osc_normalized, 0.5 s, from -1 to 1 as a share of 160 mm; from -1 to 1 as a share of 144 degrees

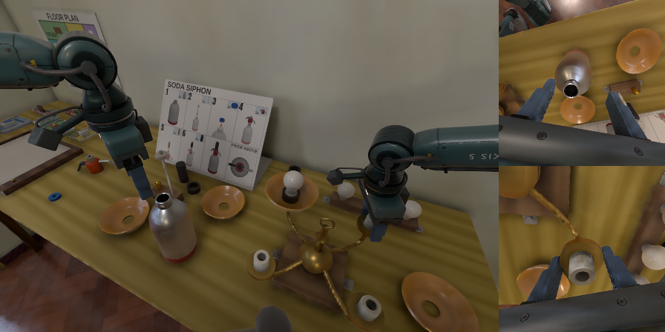R 440 -237 114, 2 -17 -98, 100 -2 2, 55. L 401 242 245, 0 0 -100, 73 69 0, 70. Base. Camera 114 8 529, 77 7 -63, 9 -100 0

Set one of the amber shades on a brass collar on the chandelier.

[0.000, 0.000, 0.000, 0.000, 0.000, 0.000, -0.27, 0.000, 0.000, 0.000, 0.000, 0.000, 0.000, -0.28, 0.000, 0.000, 0.000]
